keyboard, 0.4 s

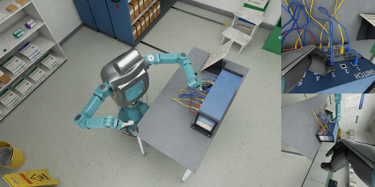R -156 1335 488, 41 76 -51, 79 -1 62, 14, tips 15 26 124, 15 68 126, 6 44 74. L 496 1512 975, 98 11 15, 11 -99 3, 0, tips 19 -39 124, 16 -59 126, 6 -45 63. Base. Camera 2526, -7 85 52, 100 9 0

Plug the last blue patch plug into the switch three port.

L> d3 f1 s2 k1
